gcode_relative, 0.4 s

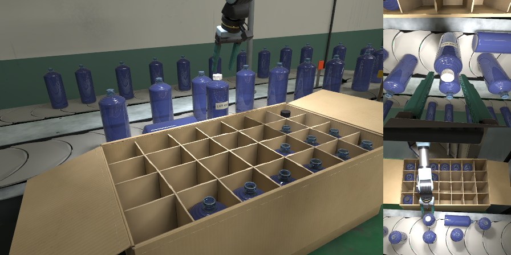R 694 -724 250, 28 -31 -91, 74 67 0, 52. Camera 471 110 390, 36 -85 -39, -93 -37 -5

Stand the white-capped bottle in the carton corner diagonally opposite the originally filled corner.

G91 G1 X19.3 Y-18.7 Z-23.8 A0.2 B0.1 C0.0 S47.9
